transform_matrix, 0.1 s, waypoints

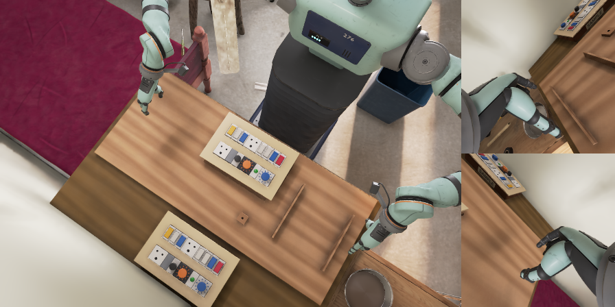R 511 -351 171, 0 0 -100, 100 0 0, 36, tips 13 6 104, 13 72 105, 5 36 63. L 512 348 170, 1 0 -100, -100 0 -1, 61, tips 12 11 103, 13 -89 104, 5 -37 62. Base. Camera 708 57 1107, -20 -13 -97, -55 83 0
right matrix: 0.005 1.000 -0.002 0.511 1.000 -0.005 0.000 -0.351 0.000 -0.002 -1.000 0.171; gripper: 0.036; thumb: 0.013 0.006 0.104; index: 0.013 0.072 0.105; middle: 0.005 0.036 0.063
left matrix: -0.002 -1.000 0.006 0.512 -1.000 0.002 0.000 0.348 0.000 -0.006 -1.000 0.170; gripper: 0.061; thumb: 0.012 0.011 0.103; index: 0.013 -0.089 0.104; middle: 0.005 -0.037 0.062
base: 0.000 0.000 0.000

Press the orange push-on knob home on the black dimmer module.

done
